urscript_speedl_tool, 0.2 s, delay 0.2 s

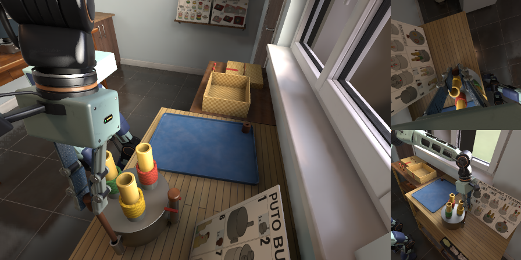R -156 301 163, -5 97 -25, -98 0 21, 19. Base. Camera 586, 4 66 75, 100 -6 0

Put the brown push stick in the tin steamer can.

speedl(in_tool([-0.009, -0.001, 0.029, 0.00, 0.00, 0.00]), a=5)
rq_move(255)
set_base([0.000, 0.000, 0.00])
